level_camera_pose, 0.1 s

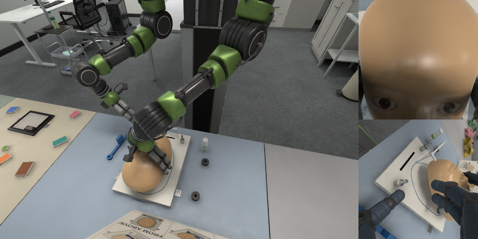R -210 502 491, 69 62 -38, 28 -71 -65, 40, tips 0 -29 145, 12 28 147, -12 28 147. L -136 545 320, 4 100 -7, -89 6 46, 126, tips 0 81 141, 12 -78 144, -12 -79 143. Base. Camera 1425, -3 72 69, 100 5 0
R448625373569562462528429435040t500500500i500500500m500500500 L466636330504600493411506546126t500500500i500500500m500500500 B500500500

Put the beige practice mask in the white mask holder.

R448625373569562462529429435040i500501500m500501500 L467639334500600495405501531126t500490504i500509503m500509504
